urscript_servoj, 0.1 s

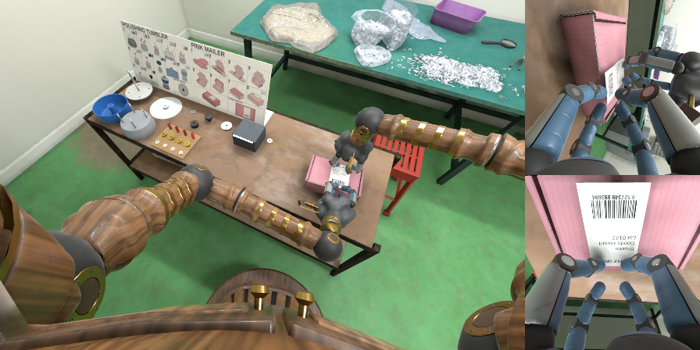R joints 51 77 -110 104 60 -71 29, 683 -249 88, 20 -4 -98, 82 55 14, 42, tips 0 -30 179, 31 1 179, 0 32 179, -32 0 179. L joints 9 46 -113 106 -24 -91 -40, 531 -217 98, 87 -25 -42, 48 59 65, 26, tips 0 20 179, 25 -1 181, 3 -26 181, -20 0 179. Torso joints 268. Base. Camera 103 8 857, 51 8 -85, 14 -99 0
servoj([0.8830, 1.3466, -1.9231, 1.8188, 1.0496, -1.2349, 0.5060]) # right
rq_move(200) # right
set_thumb([0.000, -0.030, 0.179]) # right
set_index([0.031, 0.001, 0.179]) # right
set_middle([0.000, 0.032, 0.179]) # right
set_ring([-0.032, 0.000, 0.179]) # right
servoj([0.1493, 0.8032, -1.9805, 1.8571, -0.4111, -1.5923, -0.6949]) # left
rq_move(222) # left
set_thumb([0.000, 0.020, 0.179]) # left
set_index([0.025, -0.001, 0.181]) # left
set_middle([0.003, -0.026, 0.181]) # left
set_ring([-0.020, 0.000, 0.179]) # left
set_torso([0.268])
set_base([0.000, 0.000, 0.0000])

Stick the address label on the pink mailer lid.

servoj([0.8988, 1.3348, -1.9382, 1.8530, 1.0177, -1.2349, 0.5341]) # right
rq_move(191) # right
set_thumb([0.000, -0.036, 0.181]) # right
set_index([0.035, 0.000, 0.180]) # right
set_middle([0.000, 0.031, 0.179]) # right
set_ring([-0.031, 0.000, 0.179]) # right
servoj([0.1539, 0.7792, -2.0170, 1.9299, -0.4446, -1.6799, -0.7063]) # left
rq_move(227) # left
set_thumb([0.000, 0.019, 0.179]) # left
set_index([0.020, 0.000, 0.179]) # left
set_middle([0.001, -0.021, 0.179]) # left
set_ring([-0.019, 0.001, 0.178]) # left
set_base([0.000, 0.000, -0.0001])
